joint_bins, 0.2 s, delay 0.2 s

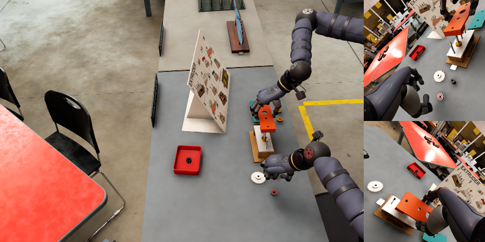R joints 85 30 -96 120 46 -78 82, 479 -22 992, 0 0 -100, 97 25 0, 48, tips 15 16 124, 23 79 125, 6 79 125, -10 42 56, -22 41 51. L joints 29 69 -47 136 39 -67 48, 420 229 945, 0 0 -100, -96 27 0, 15, tips 17 -26 107, 17 -69 108, 6 -44 75, -10 -40 66, -22 -39 59. Torso joints 742. Base. Camera 488 973 1923, 23 -68 -70, -96 -25 -7

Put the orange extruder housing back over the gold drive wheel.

128 126 128 126 128 128 128 87 128 128 128 128 128 128 128 128 128 128 128 128 128 128 128 128 128 128 127 128 128 128 41 128 128 128 128 128 128 128 128 128 128 128 128 128 128 128 128 128 128 128
